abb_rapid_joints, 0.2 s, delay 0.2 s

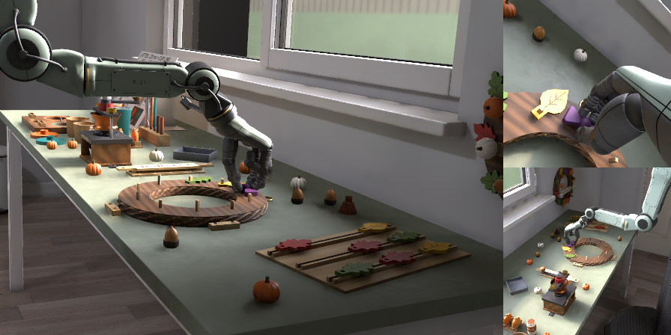R joints 28 2 87 9 -53 -15, 550 -200 41, 1 0 -100, 96 -28 1, 12, tips 18 41 147, 30 72 149, 7 72 149, -13 52 67. Torso joints 761. Base. Camera -477 -1233 380, 70 69 -20, 71 -70 5
MoveAbsJ [28.0,1.9,87.3,8.9,-52.8,-14.8], vmax, fine, tool0;
g_MoveTo 11.8;
Set_thumb [18.5,41.2,147.5];
Set_index [29.8,72.4,149.1];
Set_middle [7.4,71.7,149.2];
Set_ring [-13.4,51.8,67.3];
Set_torso [761.4];
Set_base [0.0,0.0,0.0];

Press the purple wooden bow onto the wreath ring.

MoveAbsJ [27.9,1.5,89.0,8.6,-54.3,-14.3], vmax, fine, tool0;
g_MoveTo 0.6;
Set_thumb [20.1,47.0,146.3];
Set_index [29.5,69.9,148.6];
Set_middle [7.7,68.4,148.2];
Set_ring [-13.4,52.8,65.8];
